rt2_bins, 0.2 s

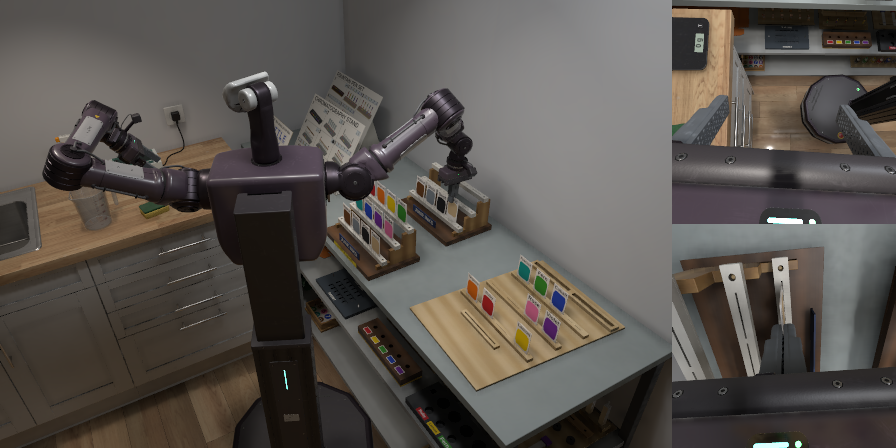R 391 -574 139, -3 5 -100, -44 90 6, 0. L 333 380 360, 22 -60 -77, -94 -35 0, 110. Base. Camera -1214 -172 1162, 82 0 -57, -3 -100 -5

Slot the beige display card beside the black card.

0 128 128 125 128 128 128 255 128 128 128 128 128 128 0 128 128 128
